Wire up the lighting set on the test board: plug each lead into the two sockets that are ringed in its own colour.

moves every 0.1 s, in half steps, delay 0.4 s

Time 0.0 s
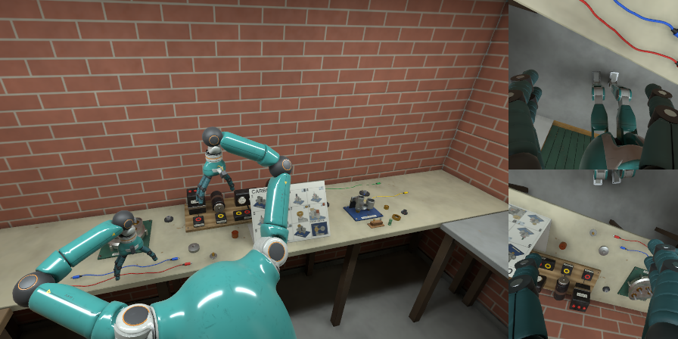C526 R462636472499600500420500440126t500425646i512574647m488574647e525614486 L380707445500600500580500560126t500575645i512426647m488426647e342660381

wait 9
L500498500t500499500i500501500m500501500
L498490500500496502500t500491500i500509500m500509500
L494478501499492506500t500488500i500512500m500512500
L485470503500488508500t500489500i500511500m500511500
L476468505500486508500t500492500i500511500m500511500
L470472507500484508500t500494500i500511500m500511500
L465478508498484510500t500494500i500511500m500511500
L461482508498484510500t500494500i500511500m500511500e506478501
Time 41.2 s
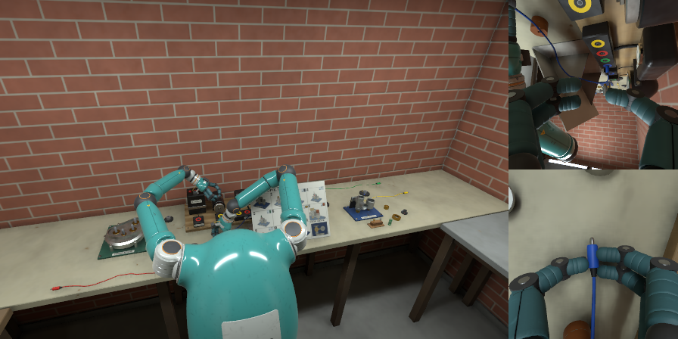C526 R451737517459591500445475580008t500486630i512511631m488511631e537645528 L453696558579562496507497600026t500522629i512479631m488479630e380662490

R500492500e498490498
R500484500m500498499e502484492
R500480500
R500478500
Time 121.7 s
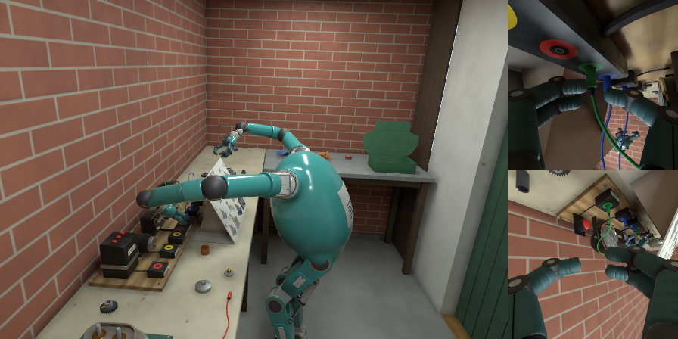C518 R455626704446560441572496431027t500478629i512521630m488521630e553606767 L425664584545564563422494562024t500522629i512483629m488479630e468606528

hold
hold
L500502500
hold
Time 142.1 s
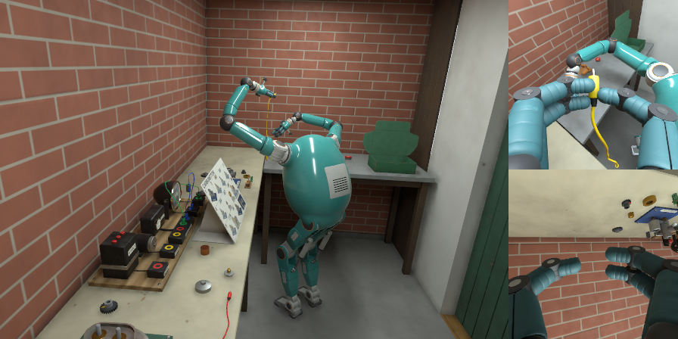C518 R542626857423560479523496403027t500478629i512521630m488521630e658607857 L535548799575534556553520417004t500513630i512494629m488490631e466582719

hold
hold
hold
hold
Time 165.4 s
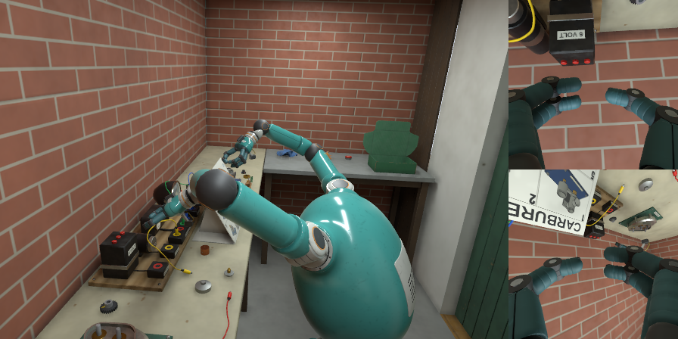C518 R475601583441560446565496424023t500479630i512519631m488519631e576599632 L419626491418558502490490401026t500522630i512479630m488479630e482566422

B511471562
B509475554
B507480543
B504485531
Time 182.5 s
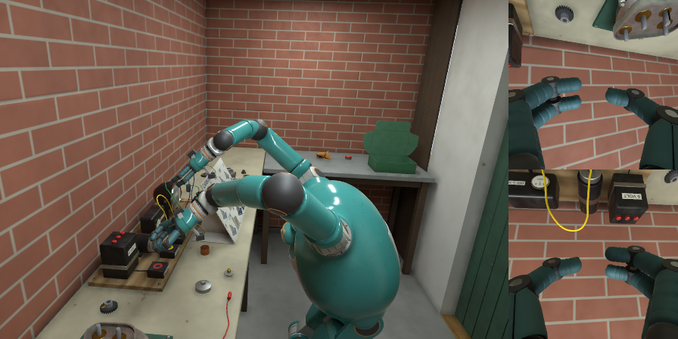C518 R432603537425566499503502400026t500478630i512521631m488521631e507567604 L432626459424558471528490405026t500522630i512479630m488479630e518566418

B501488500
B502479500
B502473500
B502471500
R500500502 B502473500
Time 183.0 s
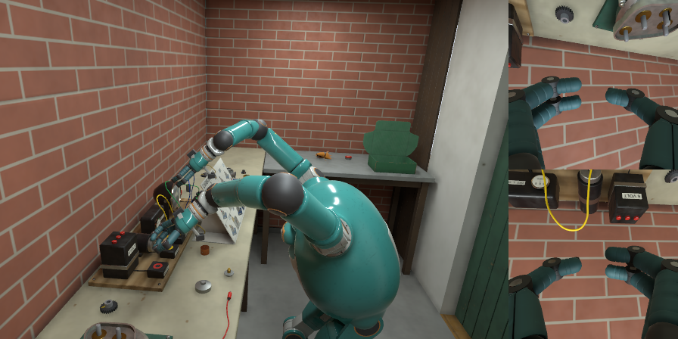C518 R432603537425566499503502400026t500478630i512521631m488521631e507567606 L432626459424558472528490405026t500522630i512479630m488479630e519566420

B501479500
B501487500
hold
hold
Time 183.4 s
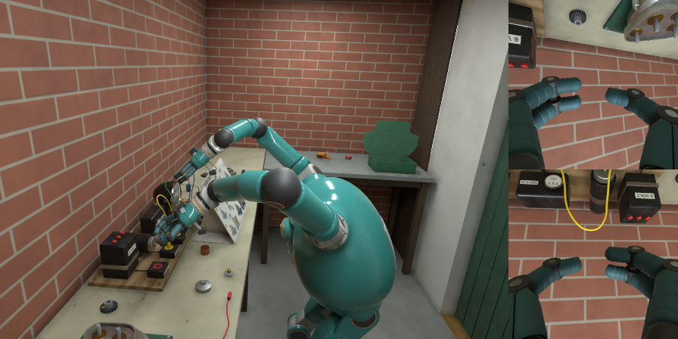C518 R432603550425566499503501400026t500478630i512521631m488521631e507567618 L432626471424558471528490405026t500522630i512479630m488479630e519566432

hold
hold
hold
hold
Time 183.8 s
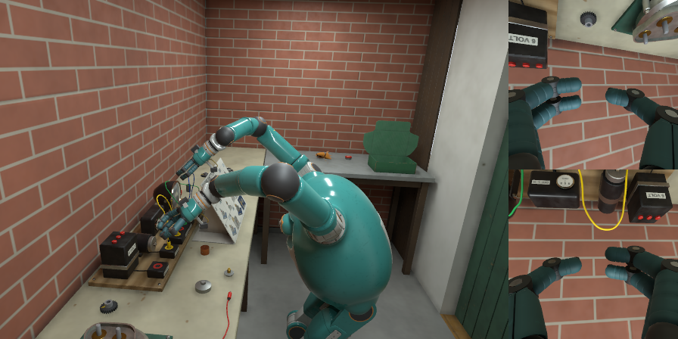C518 R432604555425566499503501400026t500478630i512521631m488521631e507567622 L432626476424558471528490405026t500522630i512479630m488479630e518566436

hold
hold
hold
hold
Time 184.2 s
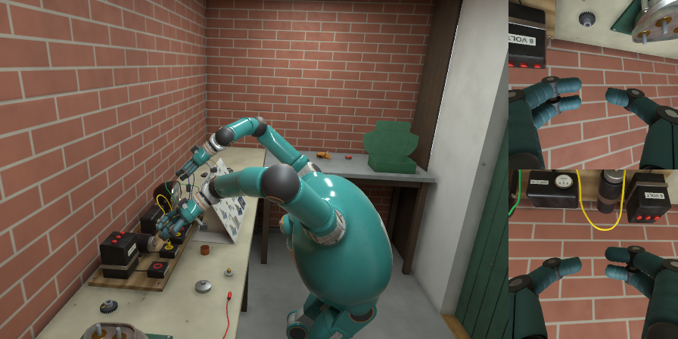C518 R432604554425566499503502400026t500478630i512521631m488521631e507567622 L432626476424558471528490405026t500522630i512479630m488479630e519566435

L514500499508496495500t500498500i500501500m500501500
L530502497515492492500
L542504496523486490500e519518470
L550508497527484485500e518530462
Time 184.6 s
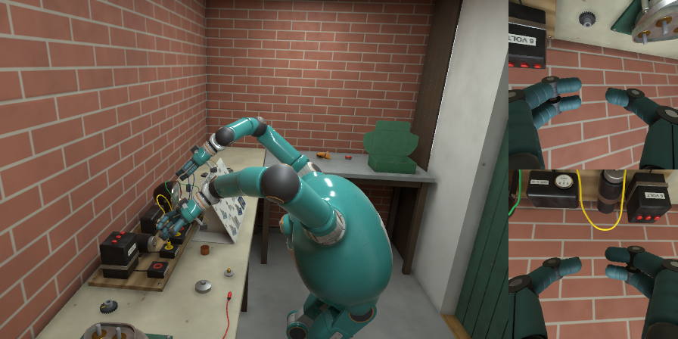C518 R432603554425566499503502400026t500478630i512521631m488521631e507567622 L432626476424558471528490405026t500522630i512479630m488479630e519566435

L552510495528484483500e518536460
L552512495529484485500e520536460
L552514495529482485500e520536462
L552518495528482483500e518540464
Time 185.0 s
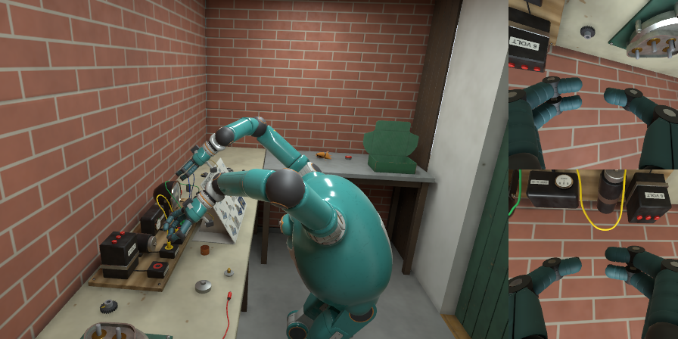C518 R432604554425566499503502400026t500478630i512521631m488521631e506568622 L441627475431568475536502407023t500520630i512480630m488480630e522570429

L552520495528484483500e523540465
L550522493531484485500e527542467
L548524493531482485500e529542467
L548526493529482485500e529542471
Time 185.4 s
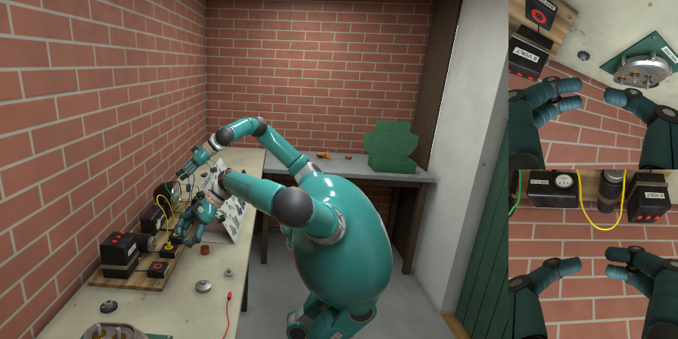C518 R432603554425566499503502400026t500478630i512521631m488521631e507567622 L452630474443580483549516414023t500520630i512480630m488480630e526578421

L546530495529484485500e531542473
L544532495529484485500e536542474
L544532493528482483500
L542536494528484483500
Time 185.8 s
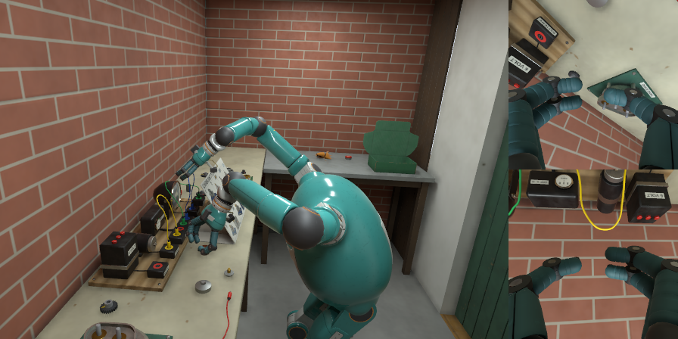C518 R432603554425566499503502400026t500478630i512521631m488521631e507567622 L462635473453588493560527425023t500520630i512480630m488480630e531585415

L538538494531484485500
L536542496529484485500
L534544496529482485500
L532546495529482485500
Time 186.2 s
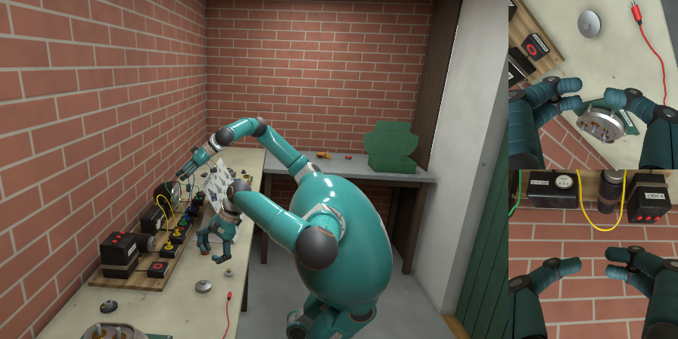C518 R432604554425566499503502400026t500478630i512521631m488521631e507568622 L473643472465593509574534441023t500520630i512480630m488480630e541596408

L528548495531484485500
L524550496531484485500
L520552496529484485500
L516554496529484485500
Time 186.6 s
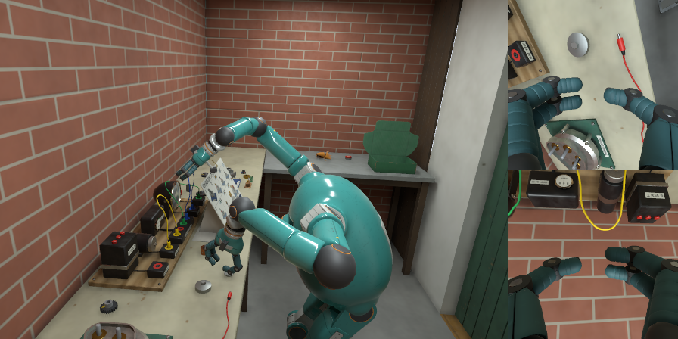C518 R432603554425566499503502400026t500478630i512521631m488521631e507568622 L480653471473593525584535460023t500520630i512480630m488480630e551605405

L510556497529484485500
L508554497529484485500
L504542500523488488500
L502530500515490492500
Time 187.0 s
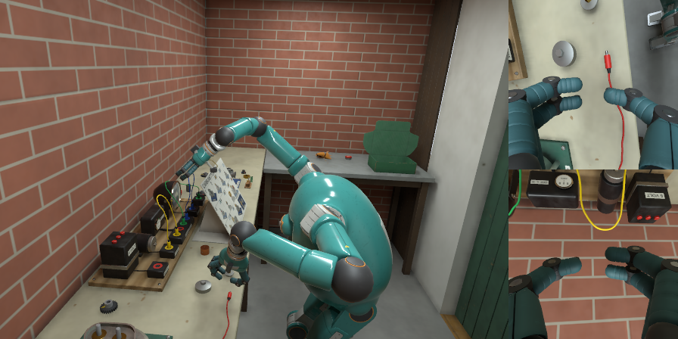C518 R432603554425566499503502400026t500478630i512521631m488521631e507568622 L485664471480588543592532478023t500520630i512480630m488480630e560611404

L500516498508494495500
hold
L500500500
hold
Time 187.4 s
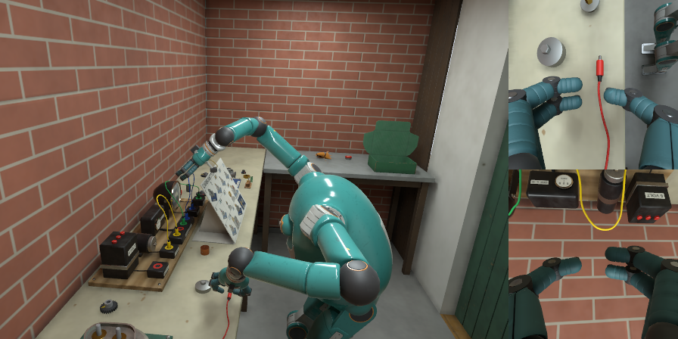C518 R432604554425566499503502400026t500478630i512521631m488521631e507568622 L486673470483581555596526492023t500520630i512480630m488480630e562612404

L500502504
L498512522500502500500
L498524540e456466503
L498538542498502500500e444456506
L497546532500502500500e446462506
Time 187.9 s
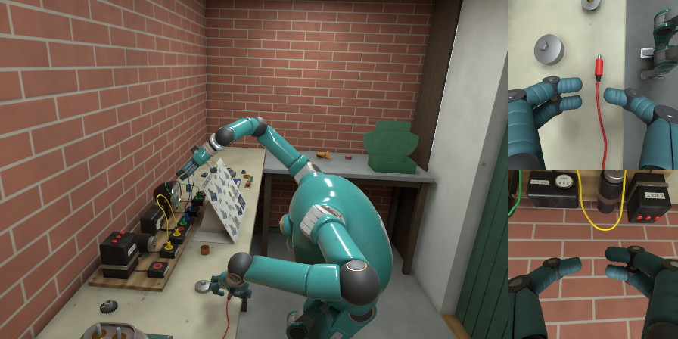C518 R432604554425566499503502400026t500478630i512521631m488521631e507568622 L486674470483581556597525493023t500520630i512480630m488480630e562612404

L500536518e460480506
L498518504
L500508500
hold
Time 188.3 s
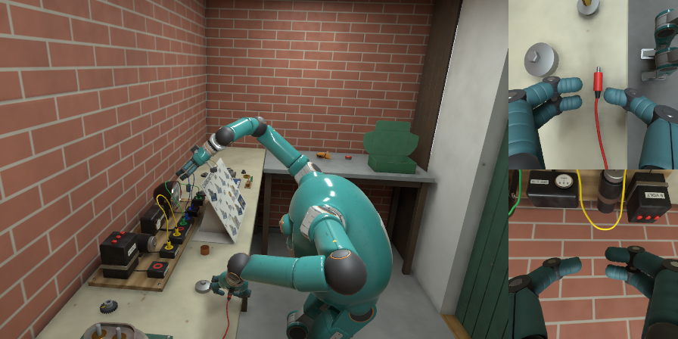C518 R432604554425566499503502400026t500478630i512521631m488521631e506568622 L486682479484581556596525491023t500520630i512480630m488480630e551604405

hold
hold
Lt500496500i500505500m500505500
hold
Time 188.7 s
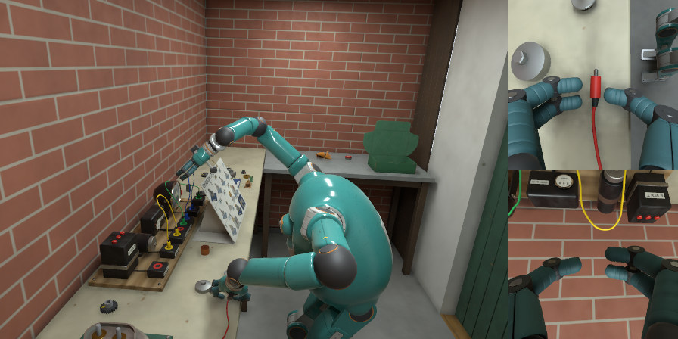C518 R432604554425566499503502400026t500478630i512521631m488521631e507567622 L486684479484581556596525491023t500520630i512480630m488480630e548603405

L500502500t500496500i500505500m500505500
Lt500497500i500505500m500505500
Lt500497500i500505500m500505500
Lt500497500i500505500m500505500
Lt500496500
Lt500500499i500501500m500501500
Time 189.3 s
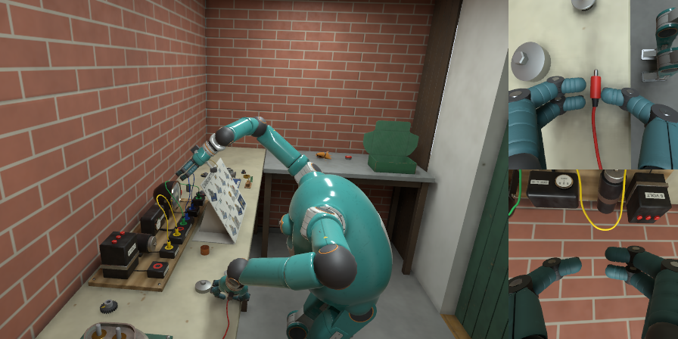C518 R432604554425566499503502400026t500478630i512521631m488521631e507567622 L486684479484581556596525491014t500516630i512485630m488485630e548603405

Lt500499498i500501499m500502499
Lt500498498i500502499m500503498
Lt500497499
L500504500t500497499
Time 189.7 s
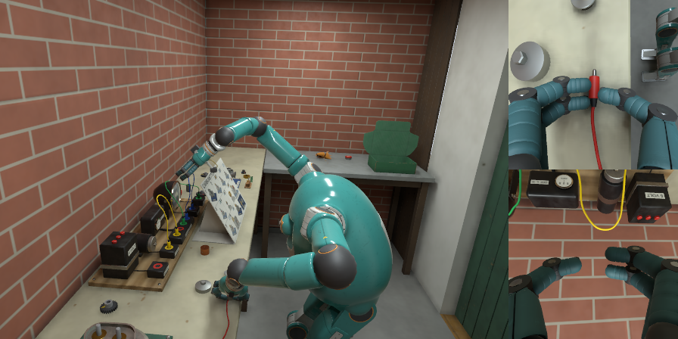C518 R432604554425566499503502400026t500478630i512521631m488521631e507567622 L486684479484581556596525491007t500513630i512490630m488489631e548603405

L500506500i500501500
Li500501500m500504499
hold
hold
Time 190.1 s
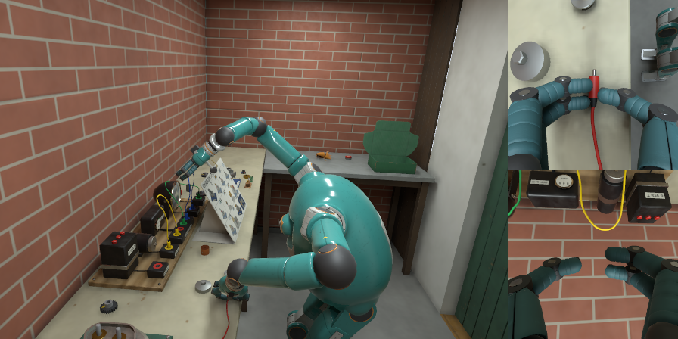C518 R432604554425566499503502400026t500478630i512521631m488521631e507567622 L486684479484581556596525491005t500513629i512492630m488489631e548603405

hold
hold
hold
hold
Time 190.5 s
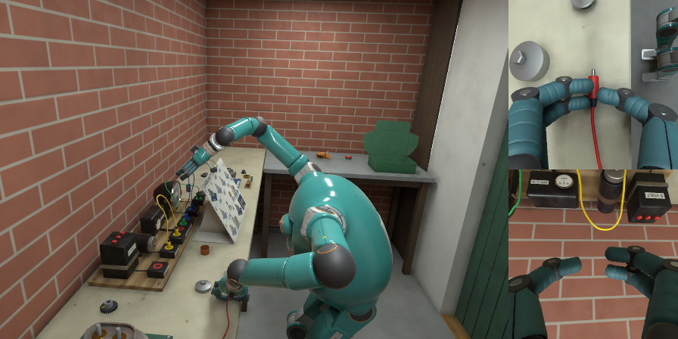C518 R432604554425566499503502400026t500478630i512521631m488521631e507567622 L486685479484581556596525491005t500513629i512493629m488489631e548603405

L502498500
L502492500
L500484500
L500478500m500504498
L500474500t500497499i500501500
L500470500
L500476500
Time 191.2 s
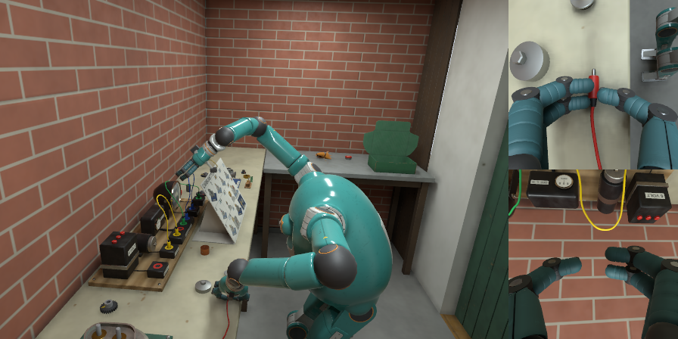C518 R432604554425566499503502400026t500478630i512521631m488521631e507567622 L486684479484581556596525491005t500513629i512493629m488490631e549603405

L500488500
hold
hold
L491494513497506506500
